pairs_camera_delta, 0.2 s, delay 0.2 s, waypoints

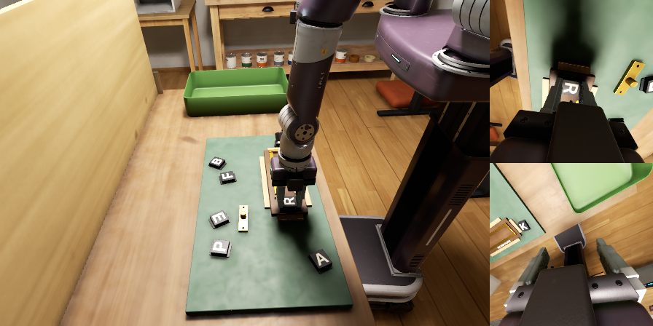R 184 -361 904, 3 75 66, 28 -64 71, 94. L 109 91 694, 3 76 65, -100 4 0, 35. Base. Camera 1431, -4 -75 -66

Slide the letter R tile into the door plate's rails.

R: position x=-1 y=+0 z=+0 | L: position x=+0 y=-20 z=+23 rotation rx=+0.0 ry=+0.1 rz=+0.0 grip=-11 | base forward=+0 left=+0 turn_left=+0.0
